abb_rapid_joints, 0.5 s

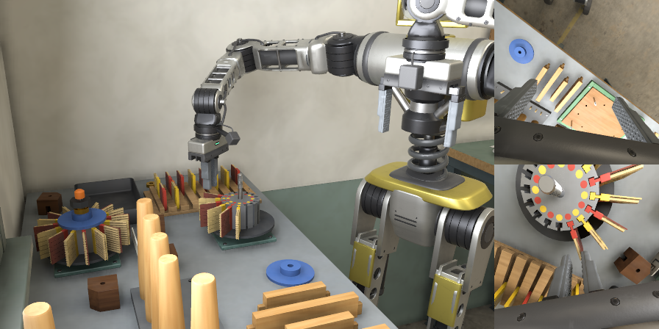R joints 76 76 -92 109 -98 76 -74, 380 -368 121, 0 0 -100, 96 30 0, 15. L joints 118 46 -95 114 -66 96 -112, 369 164 358, 0 0 -100, 0 100 0, 110. Torso joints 490. Base. Camera 1144 577 585, -65 -69 -32, -73 69 0
T_ROB_R: MoveAbsJ [75.5,76.2,-91.6,108.6,-98.1,76.4,-73.8], vmax, fine, tool0;
T_ROB_R: g_MoveTo 15.0;
T_ROB_L: MoveAbsJ [118.2,46.0,-94.9,113.7,-65.8,96.2,-111.7], vmax, fine, tool0;
T_ROB_L: g_MoveTo 110.0;
Set_torso [490.0];
Set_base [0.0,0.0,0.0];

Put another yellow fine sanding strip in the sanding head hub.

T_ROB_R: MoveAbsJ [72.1,82.7,-89.6,91.3,-92.7,73.2,-66.9], vmax, fine, tool0;
